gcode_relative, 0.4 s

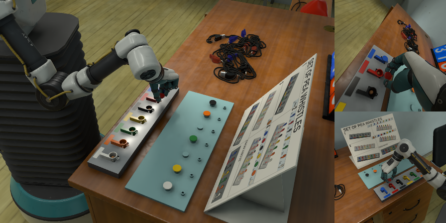R 499 -165 62, 3 5 -100, 41 91 5, 18, tips 15 30 124, 24 62 126, 6 63 125, -10 41 61, -21 40 55. Camera 570 -971 701, -5 75 -66, 100 7 0

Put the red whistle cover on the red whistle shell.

G91 G1 X-12.3 Y9.0 Z-7.6 A0.1 B0.2 C2.4 S3.0
